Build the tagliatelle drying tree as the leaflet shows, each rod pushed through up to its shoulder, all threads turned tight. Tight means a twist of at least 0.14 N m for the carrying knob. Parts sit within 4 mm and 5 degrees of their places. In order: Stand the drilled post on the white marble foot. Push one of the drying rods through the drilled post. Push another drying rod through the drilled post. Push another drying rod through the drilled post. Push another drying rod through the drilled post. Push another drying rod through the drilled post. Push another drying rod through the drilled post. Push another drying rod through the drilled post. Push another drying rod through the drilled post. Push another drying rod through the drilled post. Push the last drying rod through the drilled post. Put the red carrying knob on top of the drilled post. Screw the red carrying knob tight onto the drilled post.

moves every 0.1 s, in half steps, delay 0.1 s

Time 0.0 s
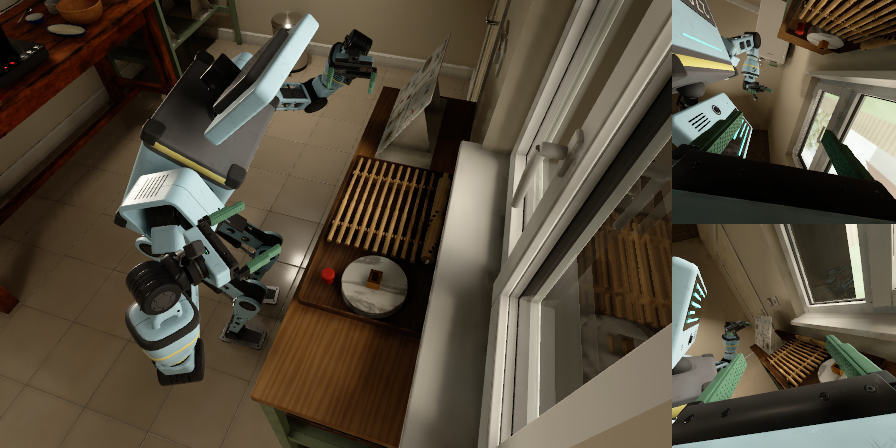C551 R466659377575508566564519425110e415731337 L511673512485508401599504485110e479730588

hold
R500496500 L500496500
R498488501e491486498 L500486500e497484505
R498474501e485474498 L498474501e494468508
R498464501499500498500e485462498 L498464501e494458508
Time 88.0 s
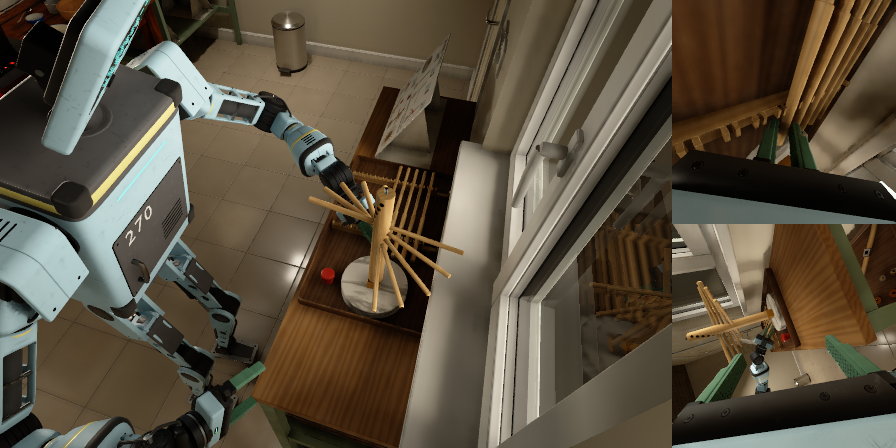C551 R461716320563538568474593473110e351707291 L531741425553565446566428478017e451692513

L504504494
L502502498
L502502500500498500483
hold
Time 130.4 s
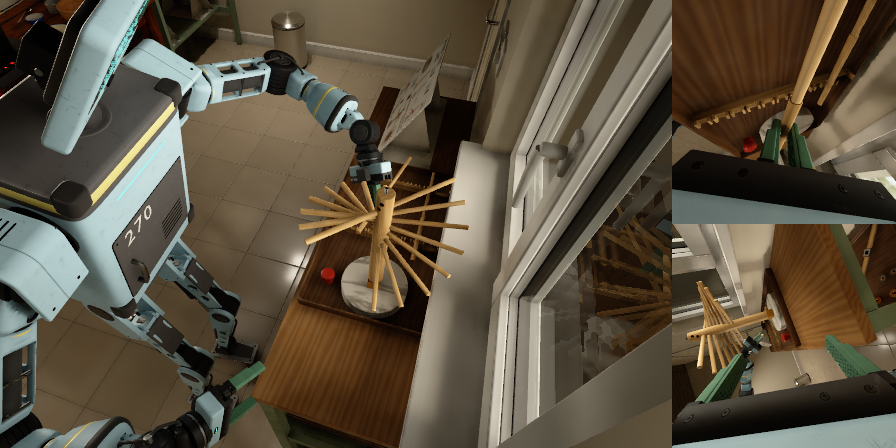C551 R461716320563537568474593473110e351707291 L527723441510574433576451457012e460665521

L390430487505524536500
L392426480507522534500
L395424472507520532500
L399422464507518530500
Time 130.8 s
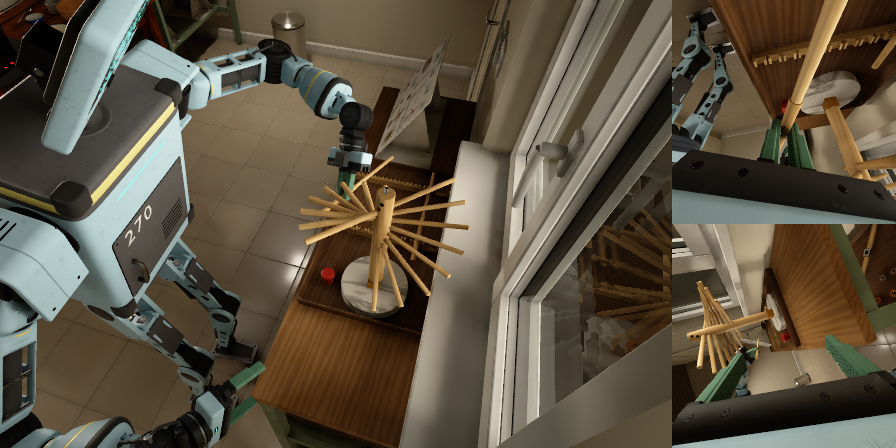C551 R461716320563537568474593473110e351707291 L503708438480576438577473443012e458658525

L403422454509514524500e514474492
L411422446510510520500
L419422438510508514500
L428426432510506510500
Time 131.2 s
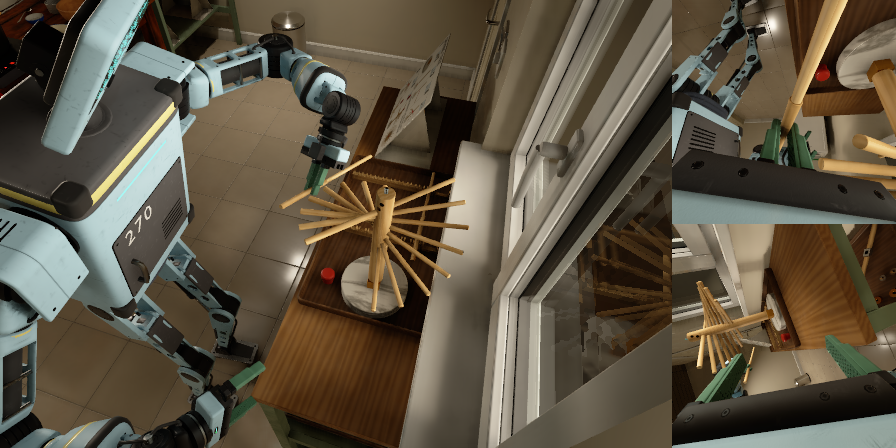C551 R461716320563538568474593473110e351707291 L483691428462575446575491435012e461653524

L436428425512502506500
L444430419514502502500
L452432411514502500500e560458415
L462436405512500498500
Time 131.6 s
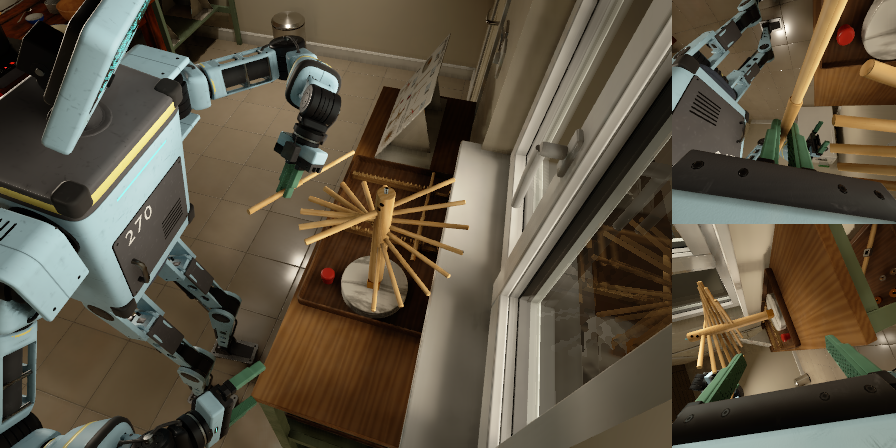C551 R461716321563538568474593473110e351707291 L469676411459579455574500432012e471648512

L470438397512500496500
L478442393514500494500
L489448390512502496500
L497454388512502496500
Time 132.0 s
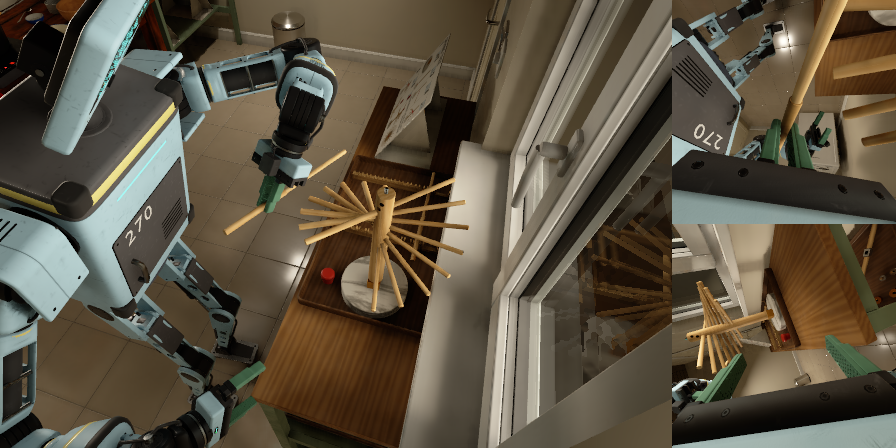C551 R461716320563538568474593473110e351707291 L464663389461584463574505432012e482637488

L505466388510502498500e505454370
L513474388508502500500
L521486390508502502500
L526496395506504502500
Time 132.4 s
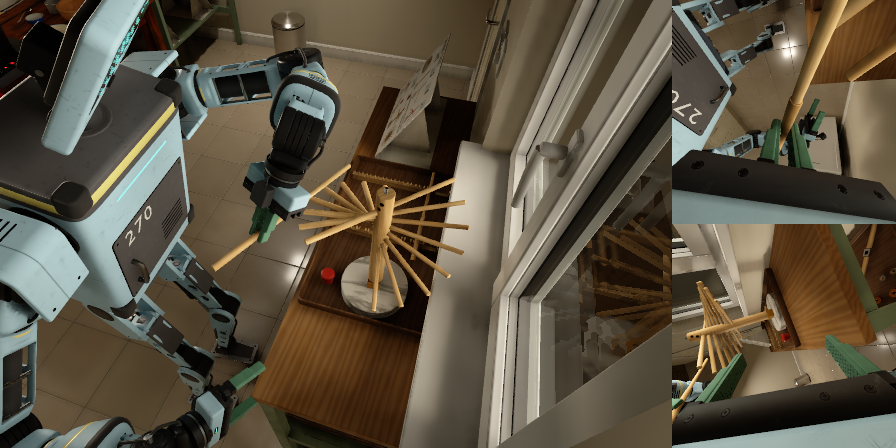C551 R461716320563538568474593473110e351707291 L465656364460587471572511432012e484628459

L530510407504504504500
L530520421504502504500
L527526441502502504500
L523524459
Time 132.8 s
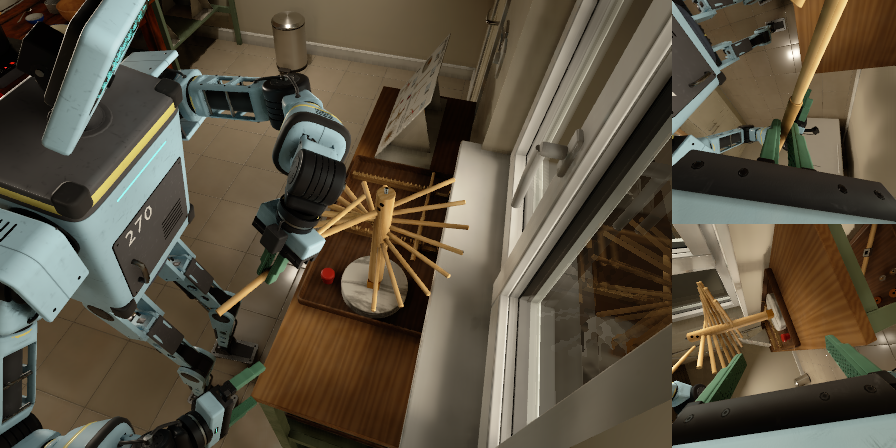C551 R461716320563538568474593473110e351707291 L471658345457587476570516430012e478628433

L521520476500500500500
L514514490500500500500
hold
hold
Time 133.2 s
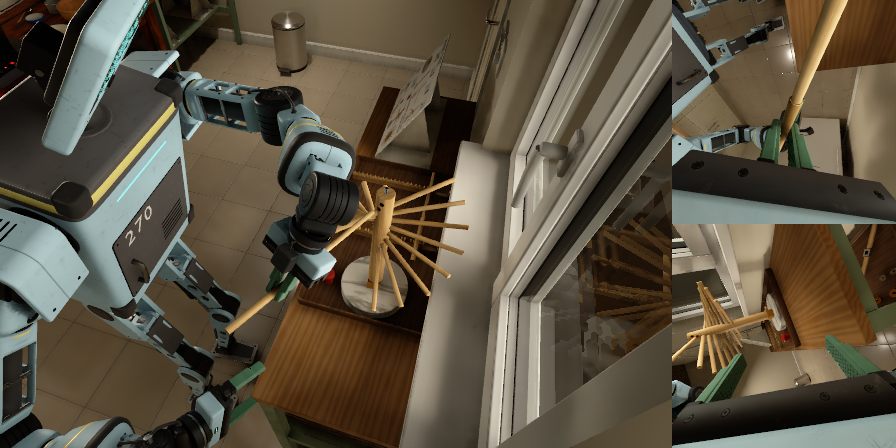C551 R461716320563538568474593473110e351707291 L474662340456587477569517430012e475630425

L502500500
hold
hold
L504500504
L510498510500500502500
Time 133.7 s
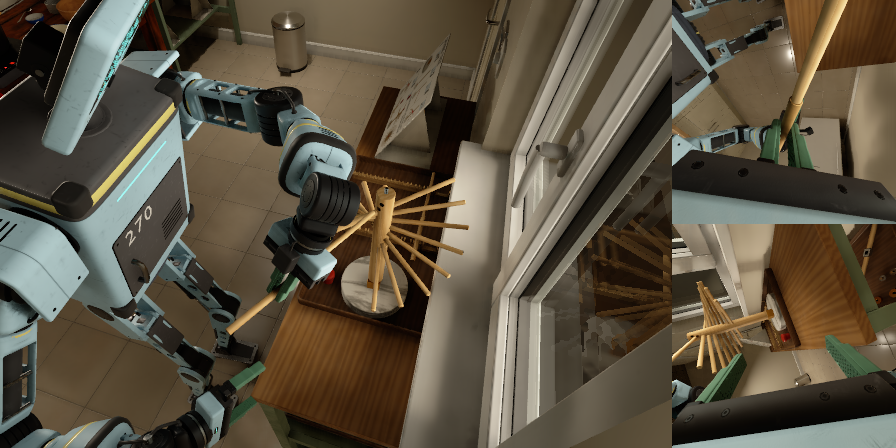C551 R461716320563538568474593473110e351707291 L475662340456587477569517430012e475630425

L514498512
L514500512
L514500514
L514500514
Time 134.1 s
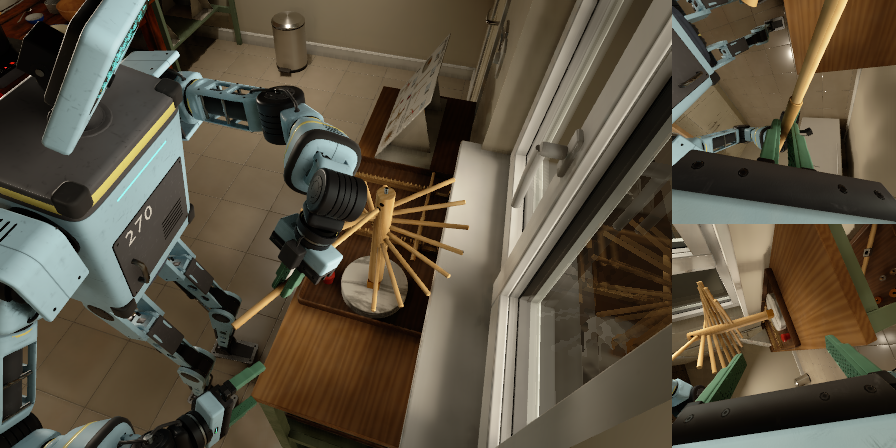C551 R461716320563538568474593473110e351707291 L477662342455586476569517430012e476630426

L512500514
L510500510
L506500506
hold
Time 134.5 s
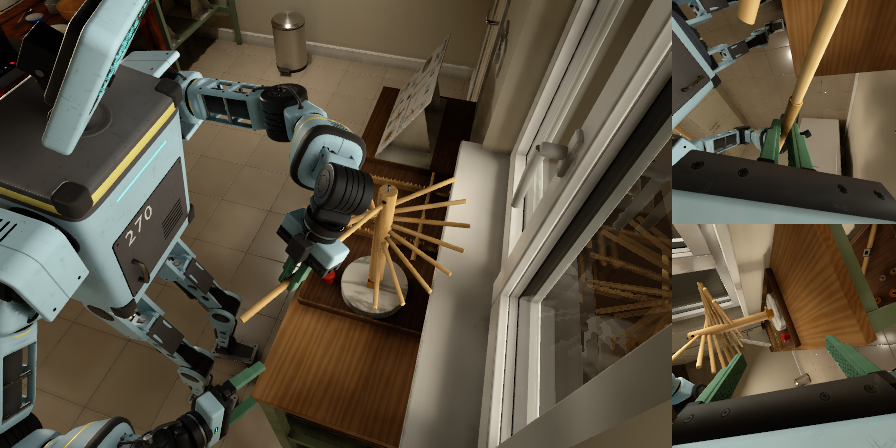C551 R461716320563538568474593473110e351707291 L480662345455586476569517430012e477631429

hold
hold
L506500506
L516500514
L527500527e508494520
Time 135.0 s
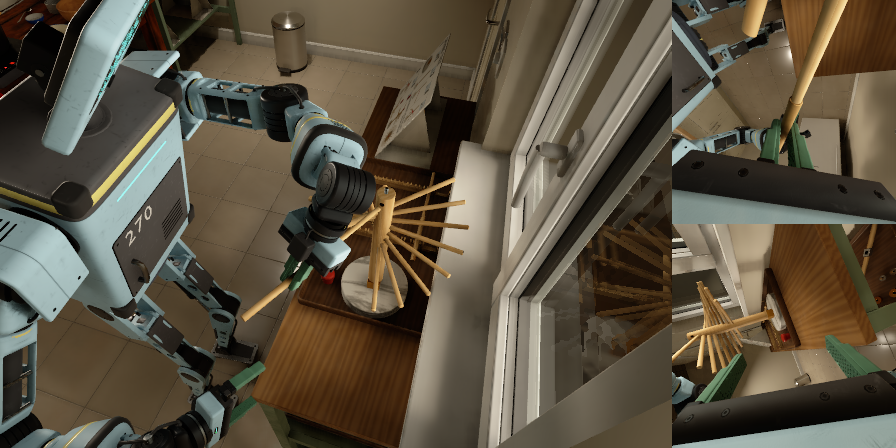C551 R461716320563538568474593473110e351707291 L480662346455586476569517430012e477631429

L537500537e509494526
L543500543e509500530
L545502547e511502528
L547502547e509502528
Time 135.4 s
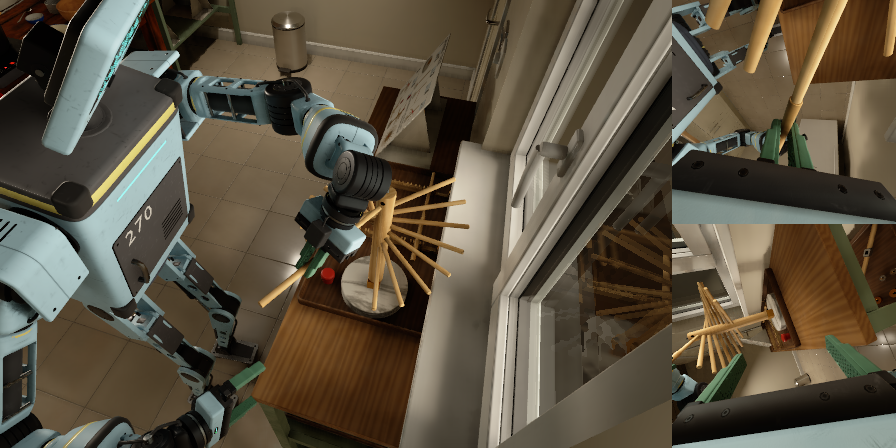C551 R461716320563538568474593473110e351707291 L488662353455586476569517430012e479630434

L545502545e507500524
L545500545
L545502545
L545502545
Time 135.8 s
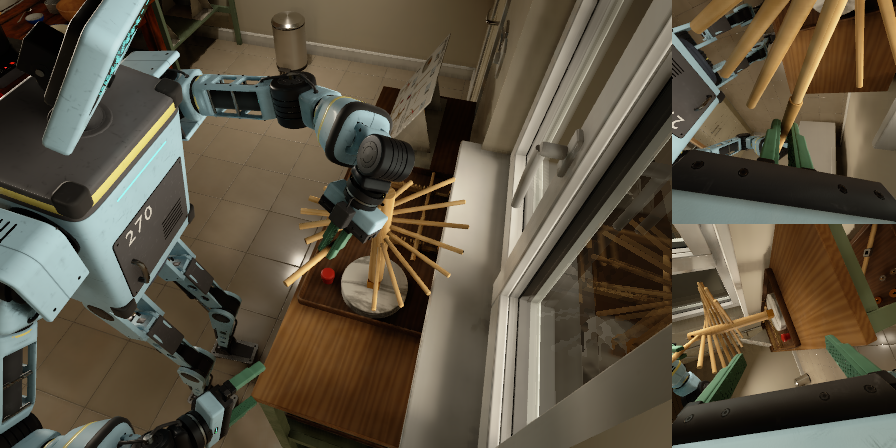C551 R461716320563538568474593473110e351707291 L498662363455586476569517430012e481631440

L543502543
L537500539
L533500535
L529500529
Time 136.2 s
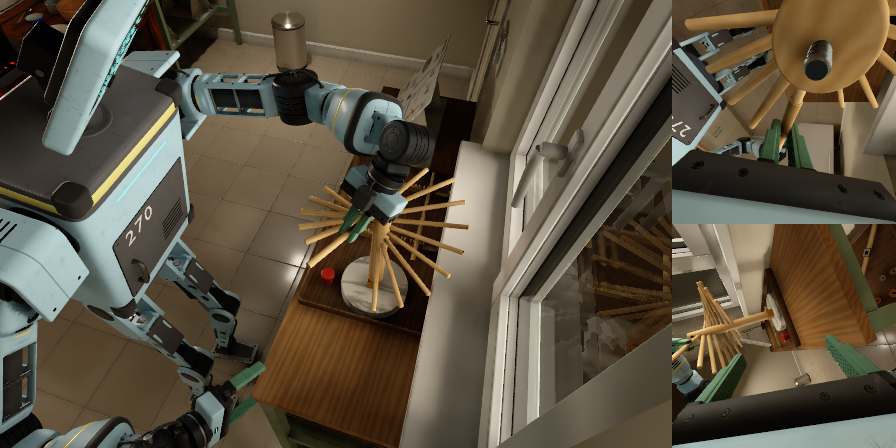C551 R461716320563538568474593473110e351707291 L507662373455586477569517430012e482631443

L525502525
L520500518
L514500514
L510500510
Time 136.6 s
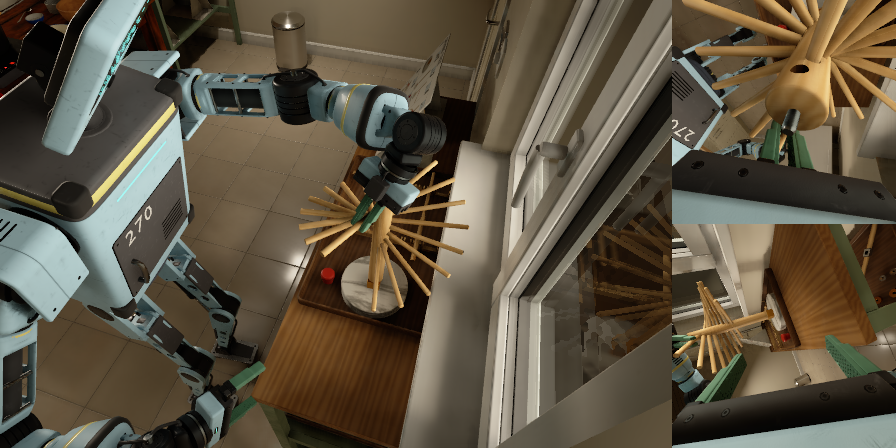C551 R461716320563538568474593473110e351707291 L513663378455586477569517430012e482631443

L506500506
L502500502
hold
hold
L496500496
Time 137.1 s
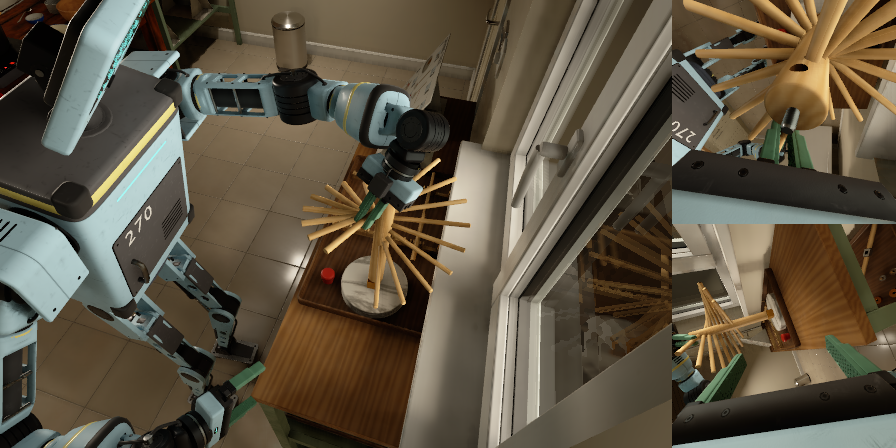C551 R461716320563538568474593473110e351707291 L514663380455586477569517430012e482631443

L492500492
L490500492
L494500494
hold
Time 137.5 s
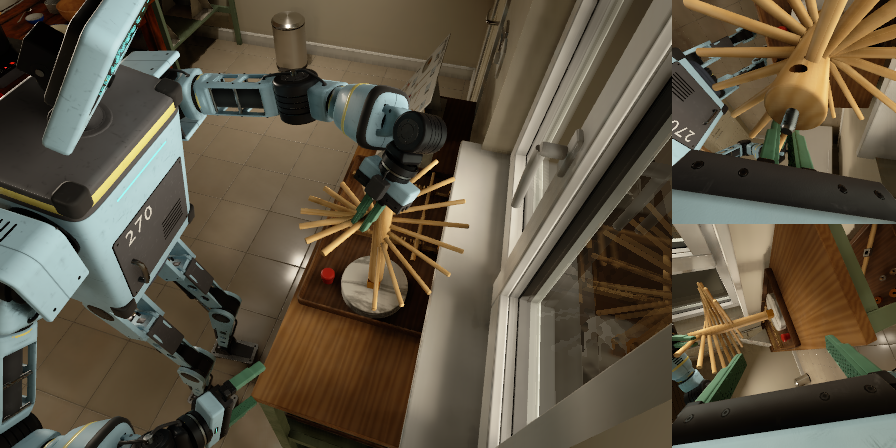C551 R461716320563538568474593473110e351707291 L513663378455586477569517430012e482631443

L498500498498500500510
hold
L500500500500500500500
hold
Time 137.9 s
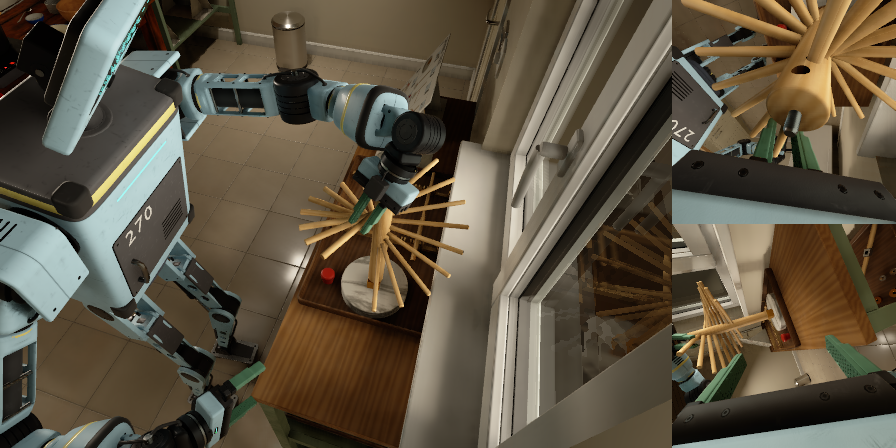C551 R461716320563538568474593473110e351707291 L512663378455586476569517430022e483631444

L502498500
L506488504
L508476502
L490464480494496496500
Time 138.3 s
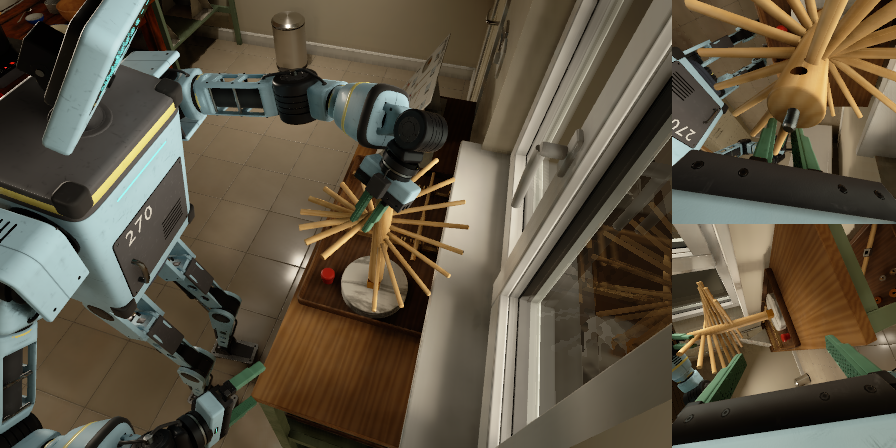C551 R461716320563538568474593473110e351707291 L513661379455586476569517430022e482631443

L467460459488492494500e505482532
L451470469482490500500
L442484487476490505500
L440498509470490511500
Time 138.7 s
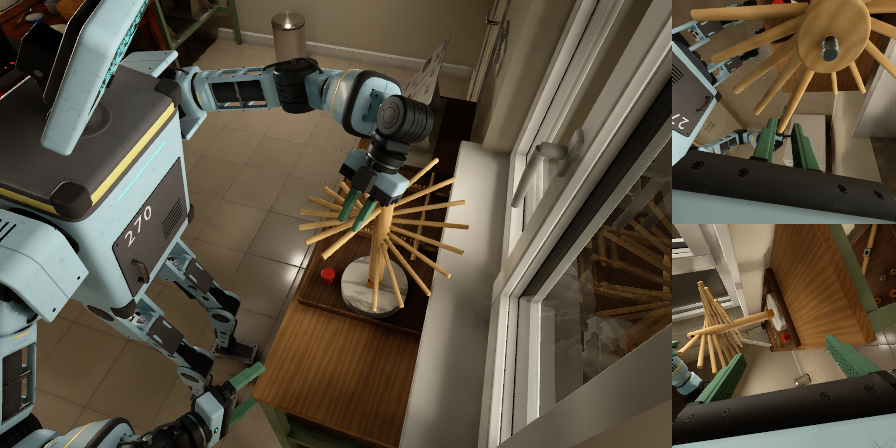C551 R461716320563537568474593473110e351707291 L505654372458584465573509433022e483628448

L433502526466490517500
L429510544464492521500
L429514558461494523500e487576634
L432522574460496521500e469580639
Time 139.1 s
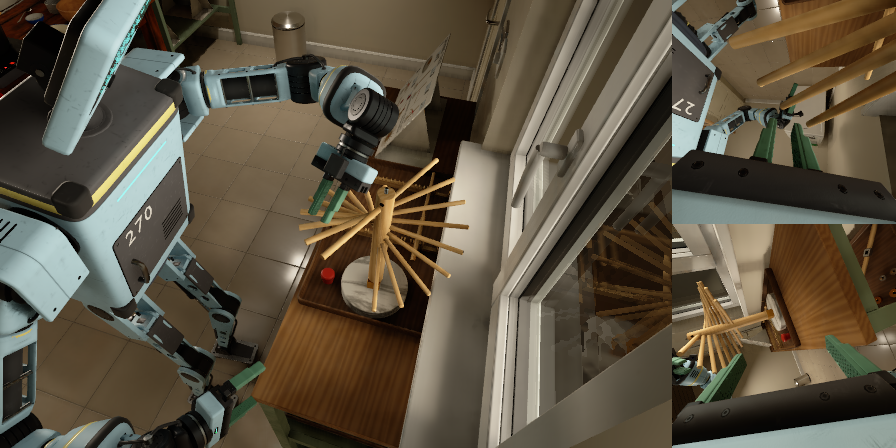C551 R461716320563537568474593473110e351707291 L491655379452567443577501437022e486640473

L438528587458498519500e451582639
L446534599462498515500
L454540607470498509500
L463546613476496499500
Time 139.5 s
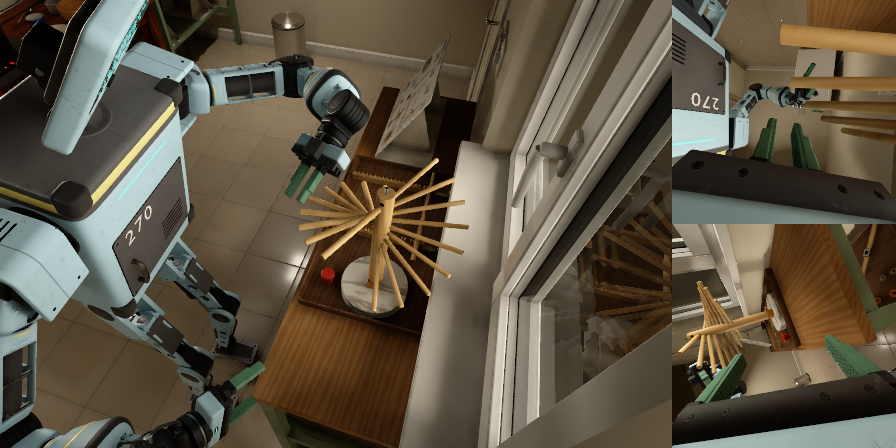C551 R461716320563538568474593473110e351707291 L478661398448541426579492440022e476656503

L475550615482496494500
L487556618490492486500
L499560614499490478500
L513566612507486472500
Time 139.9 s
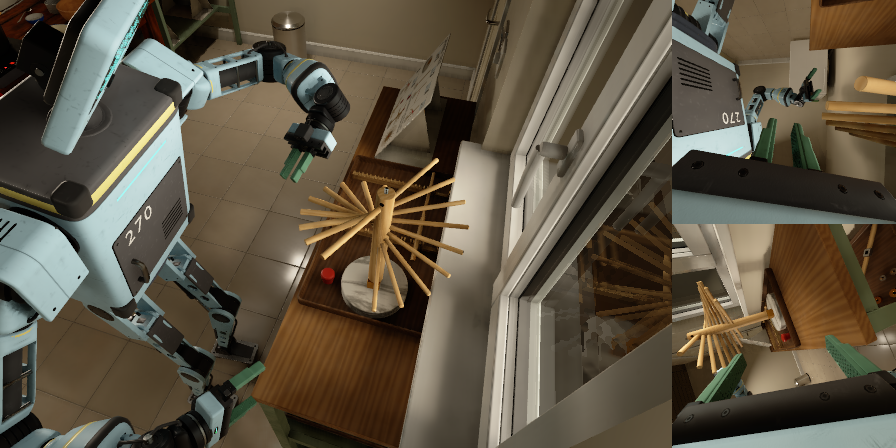C551 R461716320563537568474593473110e351707291 L474672423455537419581479446022e455660527

L528568607513482470500
L540568601517480466500
L550570595521476464500
L560572587523474463500
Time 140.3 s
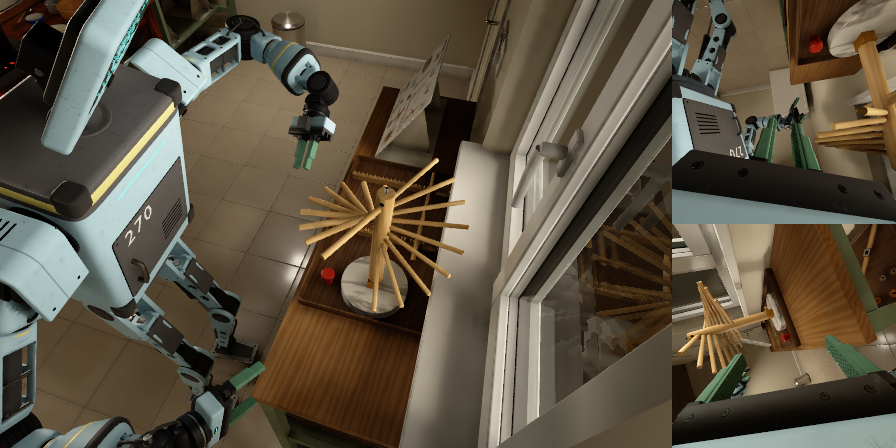C551 R461716320563537568474593473110e351707291 L481687446478553418582464455022e436649541

L570570576523474463500
L583570566523472465500
L593572556523470467500
L597570536519472470500
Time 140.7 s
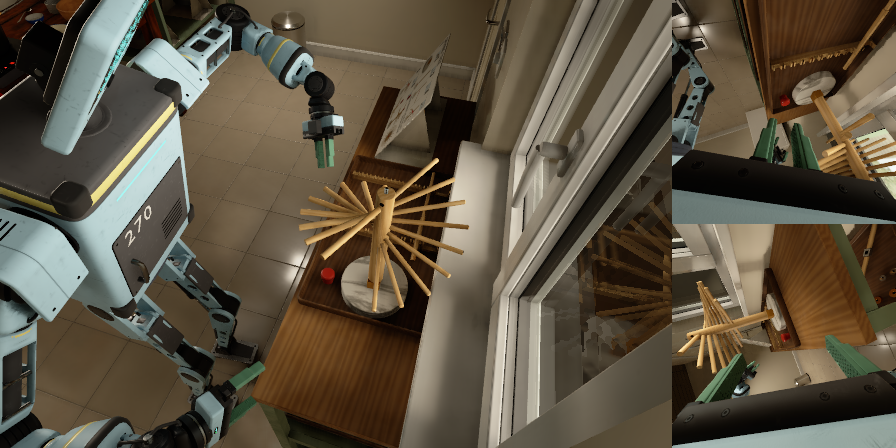C551 R461716320563538568474593473110e351707291 L497703462511568427578449464022e429643543

L602568518517474472500
L604566498513476474500
L606562480508478478500e559564465
L603558458506482482500
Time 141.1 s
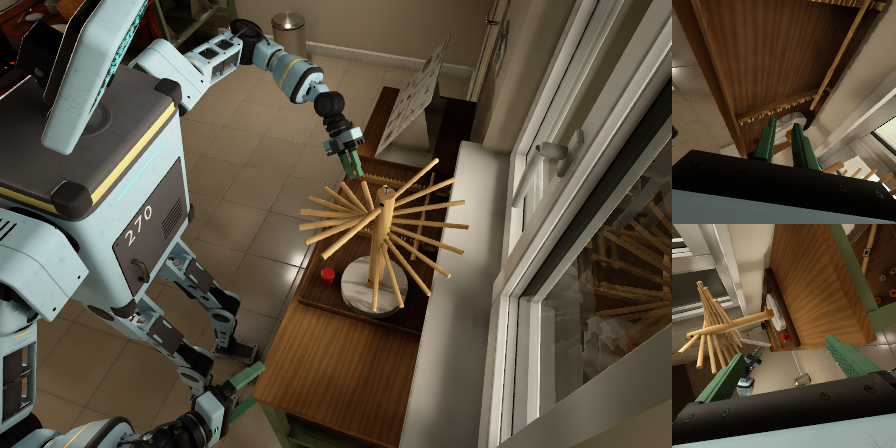C551 R461716320563538568474593473110e351707291 L519718465537570439572437471022e436652540

L599552438504486484500
L592548418502488488500
L584538404500490490500
L572530392500494494500
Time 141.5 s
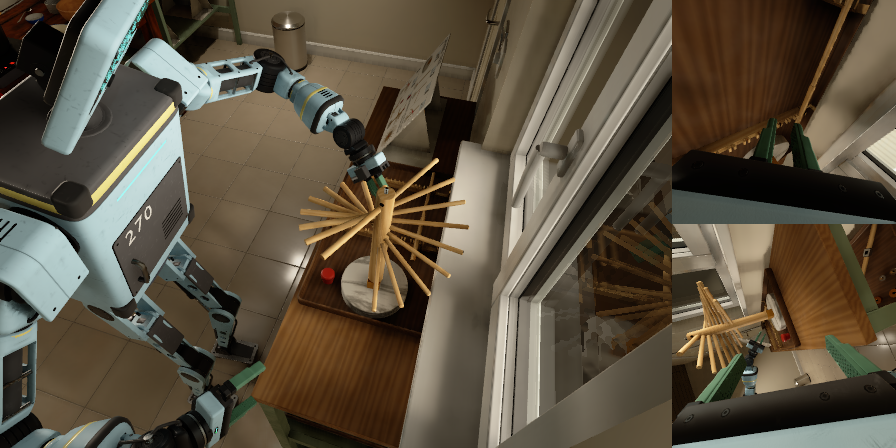C551 R461716320563538568474593473110e351707291 L540729451550567445568430476022e451667528

L563524385500496496500e564546405
L546516393498496496500e552534413
L532508405
L518502430
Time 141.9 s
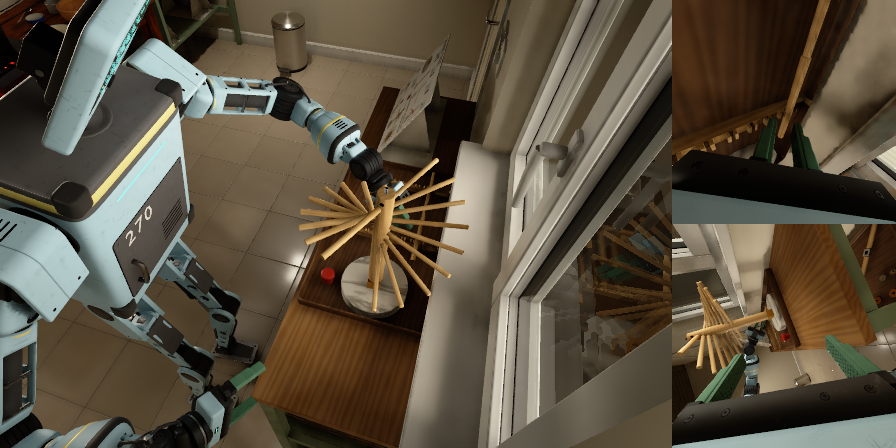C551 R461716320563538568474593473110e351707291 L552734428553565446566428478022e465678509

L507502456
L502500480
L500500492
hold
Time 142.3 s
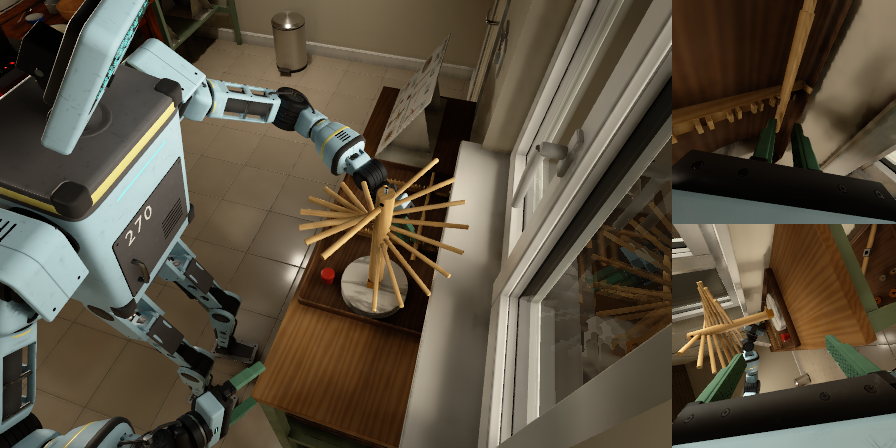C551 R461716320563538568474593473110e351707291 L554734420553565446566428478022e468681501

hold
L502508498
L506518494
L508524492500498498500
L510526490
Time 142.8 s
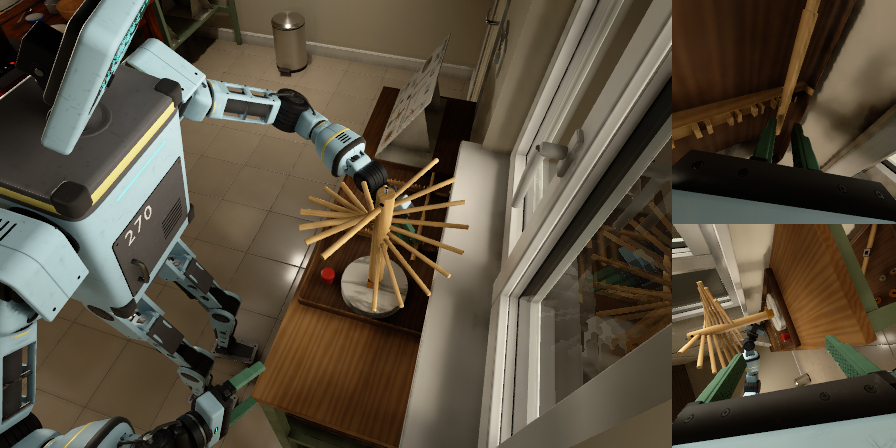C551 R461716320563538568474593473110e351707291 L554736419553565446566428478022e469682499

L512524490500500500500
L512518488
L510510490
L506506494
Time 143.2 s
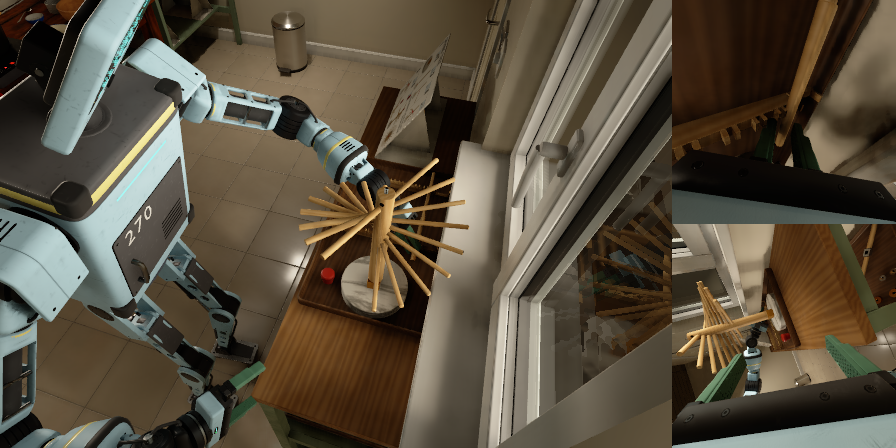C551 R461716320563538568474593473110e351707291 L557741417554565446565427479022e470684494

hold
L502500500500500500479
L500500500
hold
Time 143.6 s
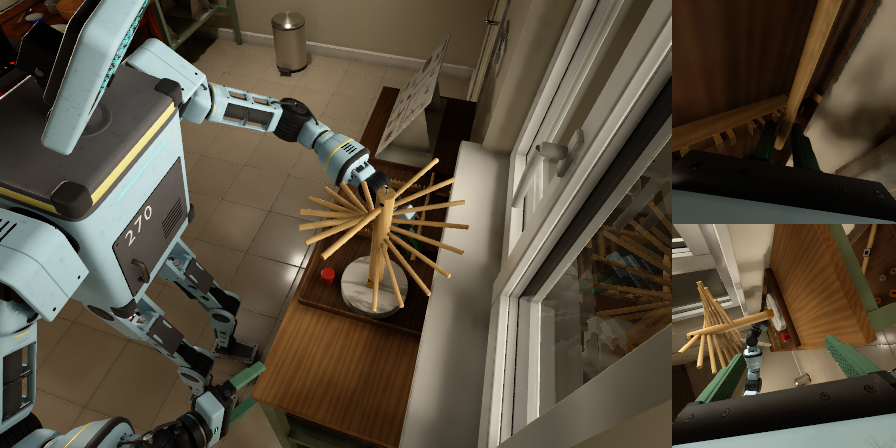C551 R461716320563538568474593473110e351707291 L558742416554565446565427479022e470684493

hold
L500498500
L500486500
L496474504
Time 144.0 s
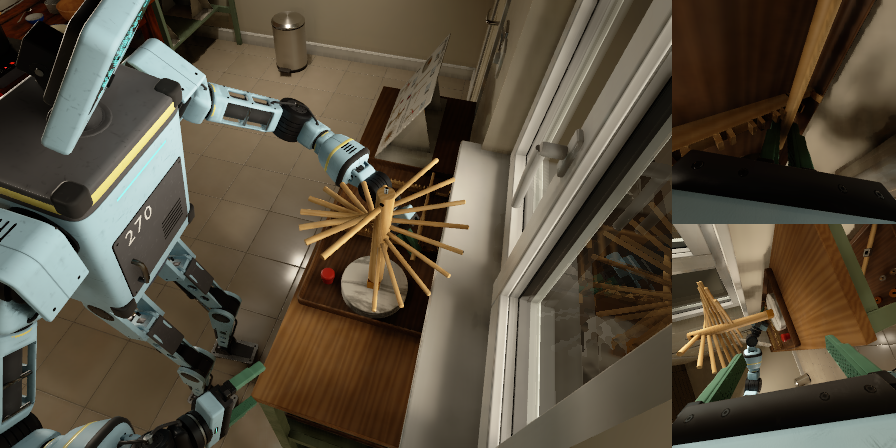C551 R461716320563538568474593473110e351707291 L557741416554565446566428479012e470684493

L472476521
L441484539e470488571
L413482546500502500500
L395474546
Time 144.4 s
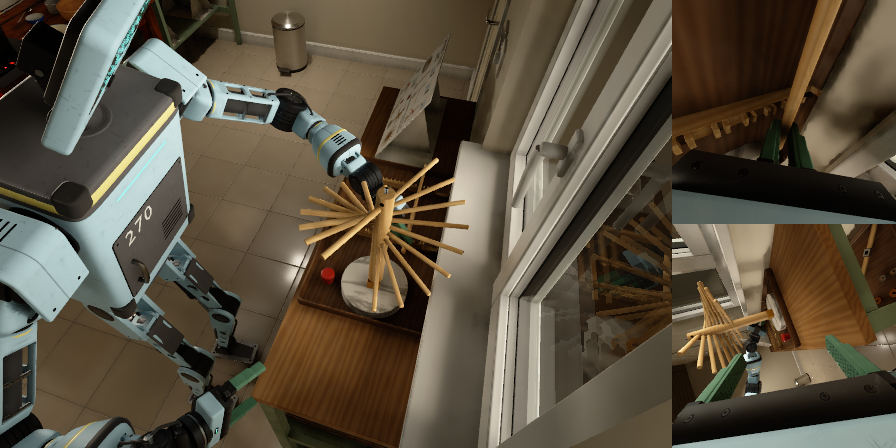C551 R461716320563538568474593473110e351707291 L549736422554565446565427479012e467682502

L385466537502504502500
L381458527504506504500
L382450515506506506500e459456563
L380444507508508510500
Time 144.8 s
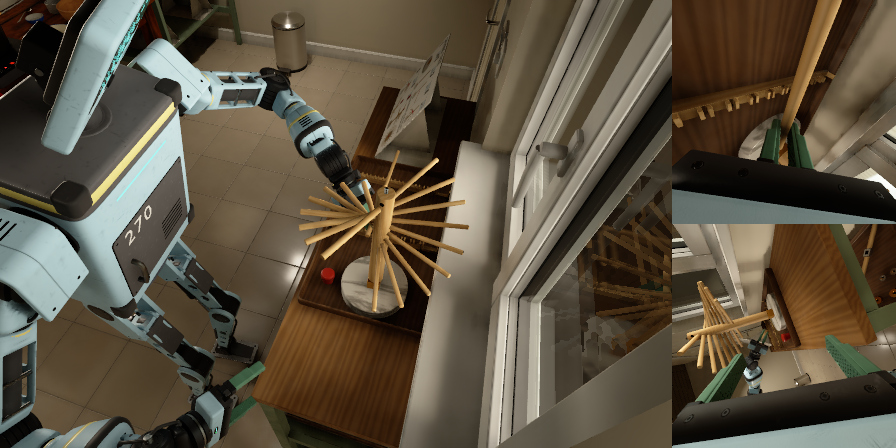C551 R461716320563537568474593473110e351707291 L523728430551567446566429475012e454678521

L380438495512510514500
L382436483516512516500
L393432472518512518500
L399432462521514522500
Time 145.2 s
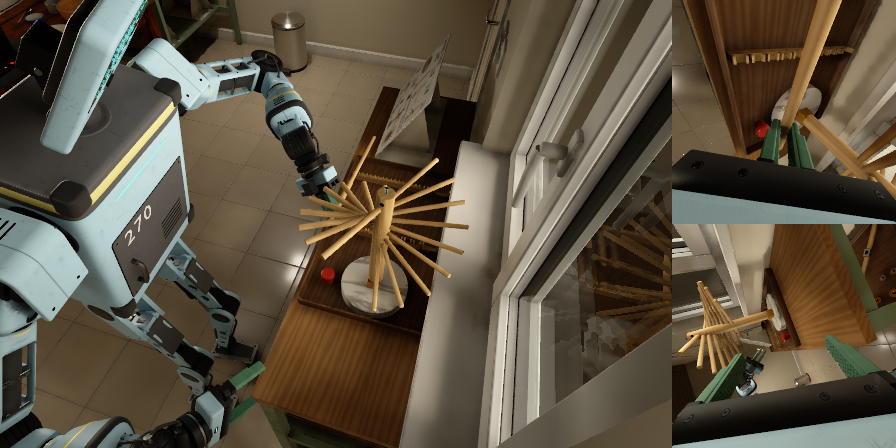C551 R461716320563538568474593473110e351707291 L498714428541576449570438465012e449669529

L409432452523516525500e567498444
L417430444523516527500e586498416
L425428434523516527500e597494388
L432424424525518525500e599482362
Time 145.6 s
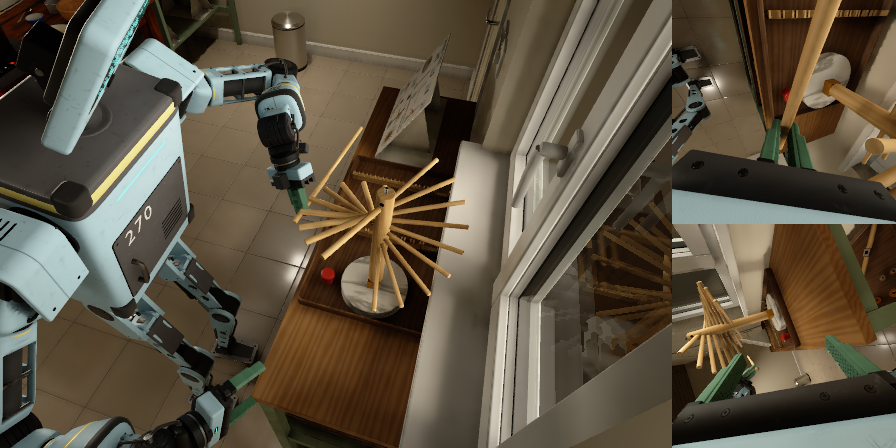C551 R461716321563538568474593473110e351707291 L479699418521589460575459448012e462668518

L444422413524516521500e592468344
L454422403520514516500e574456340
L464424393512510510500e553440349
L479424387502506500500e533420371
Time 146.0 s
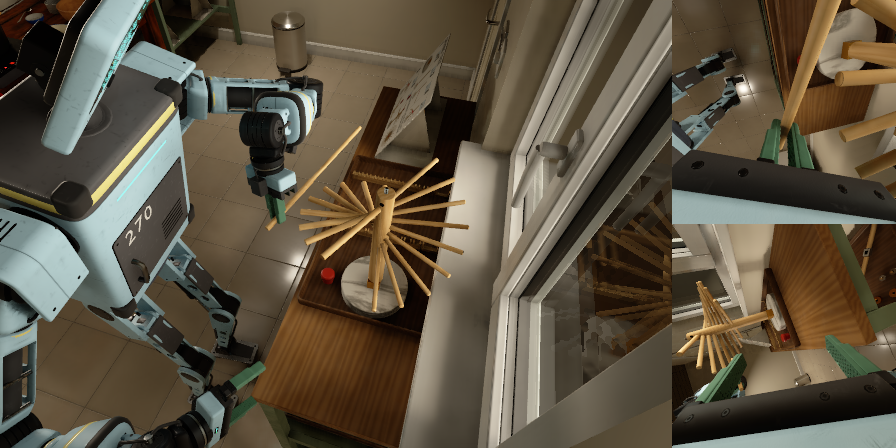C551 R461716320563538568474593473110e351707291 L467683398505596473573479435012e481662486

L491428382492502492500e517426384
L499432376482498484500
L509442372475496475500
L519448372469492469500
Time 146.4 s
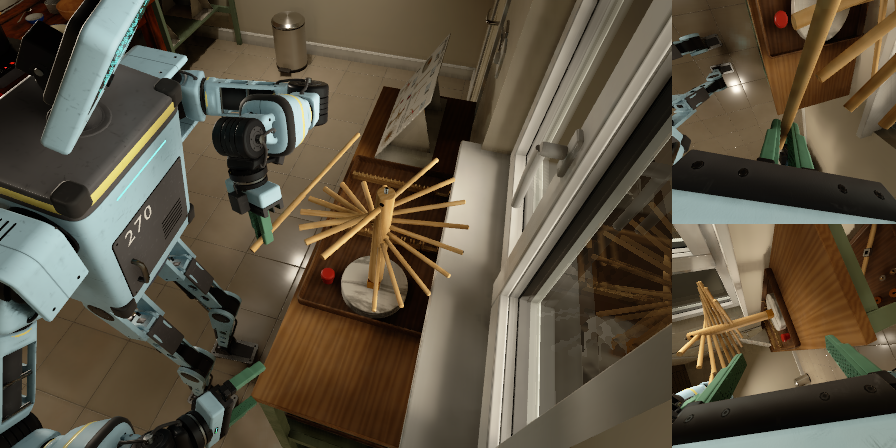C551 R461716320563538568474593473110e351707291 L466668372512594467571468437012e486647460

L527454375465490467500e486486424
L533458377463490465500
L541466381463490465500e481508436
L545472379463492465500e474546427
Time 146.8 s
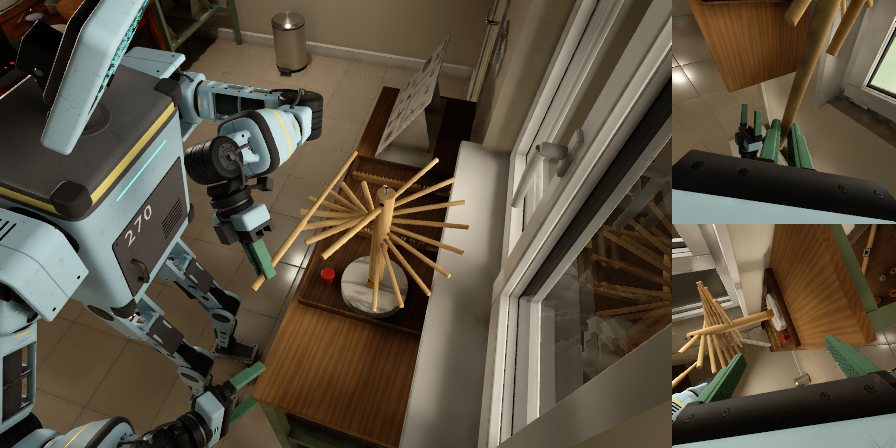C551 R461716320563538568474593473110e351707291 L472658345536577447563438453012e483642442

L549482383467492469500e464580421
L551490387469492473500e460576427
L548500405477496477500
L540504429484498484500
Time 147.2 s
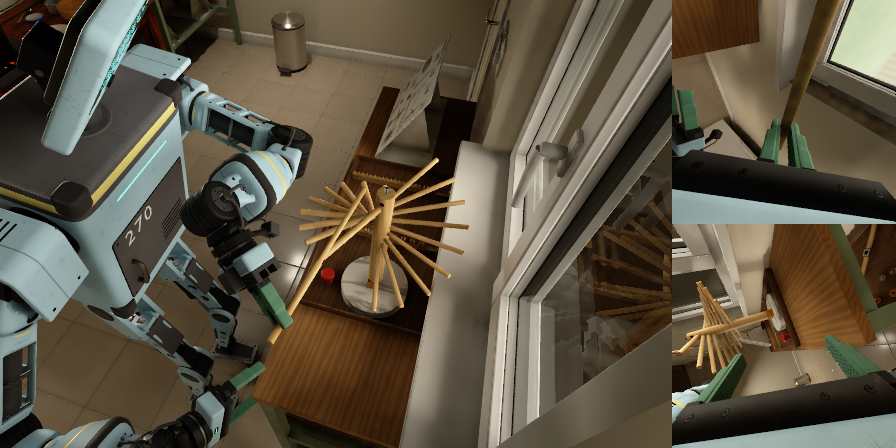C551 R461716320563538568474593473110e351707291 L482655319553554435551418473012e476654425

L529506457488500490500
L521506476494500494500
L512504492498500496500
hold
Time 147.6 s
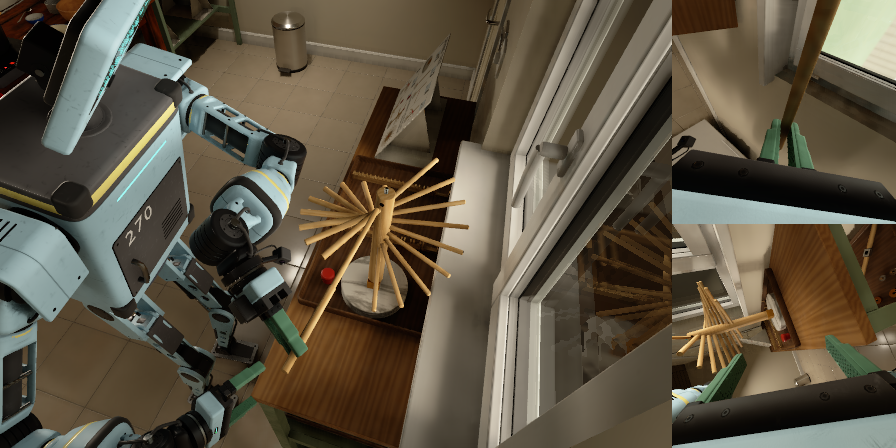C551 R461716320563538568474593473110e351707291 L487655311557546432545413479012e472656420

hold
hold
L504500504
L506500508
L508498512
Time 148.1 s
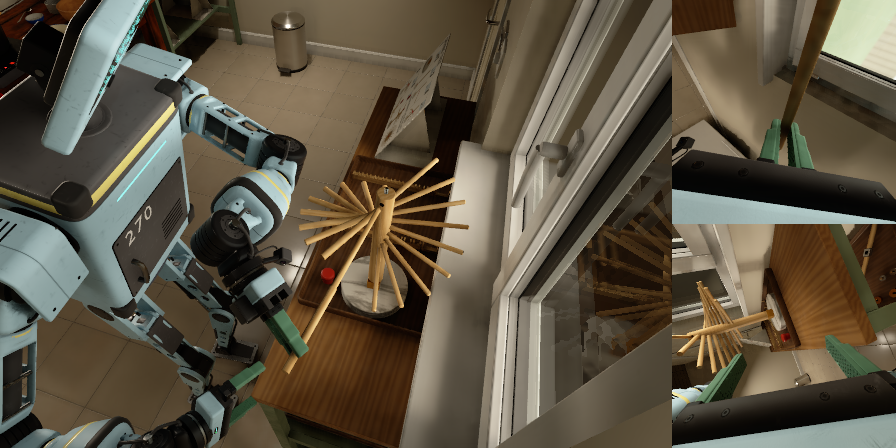C551 R461716320563538568474593473110e351707291 L487656311557546432545413479012e472656420

L510498514
L508500514
L508500514
L508500514
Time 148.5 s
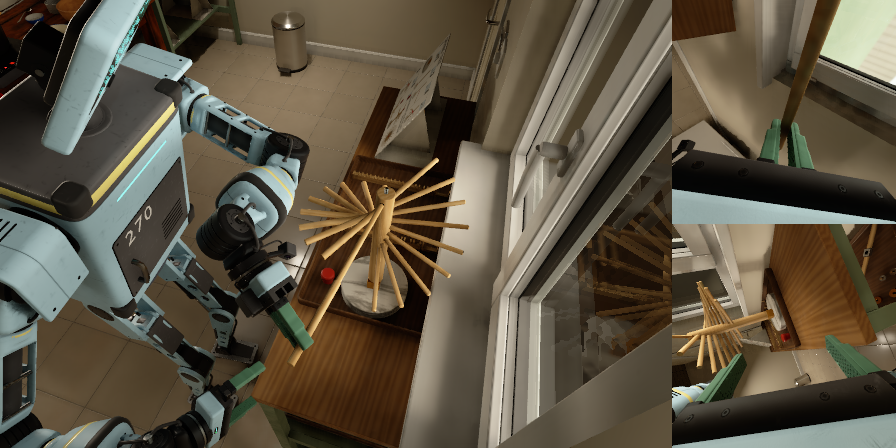C551 R461716320563538568474593473110e351707291 L489655314557546432545413479012e474657422

L508500514500500500500
L506500512
L506500510
L504502506
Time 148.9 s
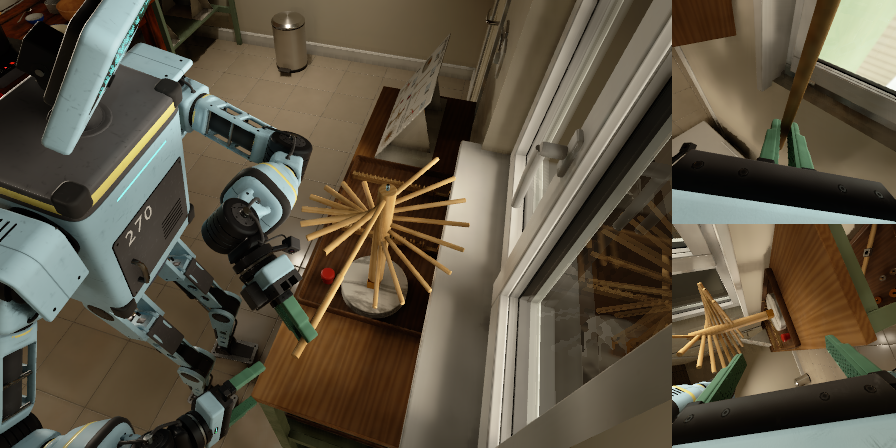C551 R461716320563538568474593473110e351707291 L490655317557546432545413479012e475658425

hold
hold
hold
hold
